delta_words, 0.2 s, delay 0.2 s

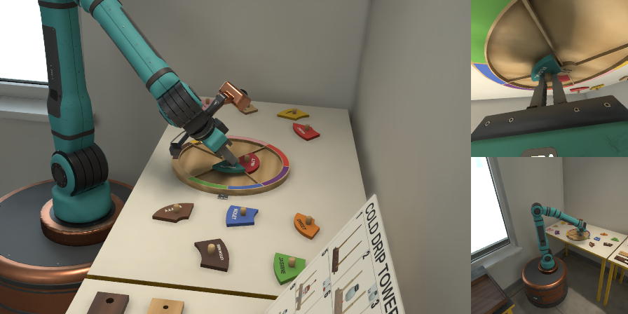R 22 641 1269, 55 76 35, -53 -1 85, 12. Base. Camera 687, 2 45 89, 100 -6 0

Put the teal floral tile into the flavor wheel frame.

R down 10 away 3 tipaway 0 close 12 B500500500
